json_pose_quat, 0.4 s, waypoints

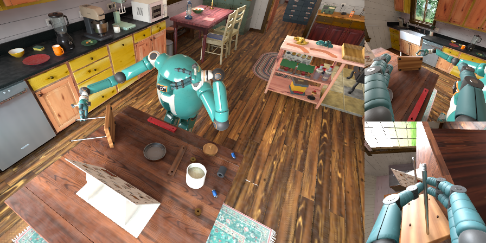R 704 -181 1001, 52 81 -26, -14 -22 -97, 3, tips 0 -11 145, 12 10 146, -12 10 147. L 271 257 1332, 62 -77 -16, -75 -64 14, 126, tips 0 75 145, 12 -74 147, -12 -74 147. Base. Camera 944 973 1898, -53 -51 -67, -71 70 3
{"right": {"position": [0.704, -0.181, 1.001], "rotation": [0.583, -0.762, 0.223, -0.172], "gripper": 0.003, "thumb": [0.000, -0.011, 0.145], "index": [0.012, 0.010, 0.146], "middle": [-0.012, 0.010, 0.147]}, "left": {"position": [0.271, 0.257, 1.332], "rotation": [0.319, 0.710, -0.277, 0.563], "gripper": 0.126, "thumb": [0.000, 0.075, 0.145], "index": [0.012, -0.074, 0.147], "middle": [-0.012, -0.074, 0.147]}, "base": [0.000, 0.000, 0.000]}

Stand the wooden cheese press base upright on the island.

{"right": {"position": [0.703, -0.180, 1.003], "rotation": [0.583, -0.762, 0.221, -0.174], "gripper": 0.000, "thumb": [0.000, 0.018, 0.126], "index": [0.012, -0.016, 0.132], "middle": [-0.012, -0.017, 0.132]}}
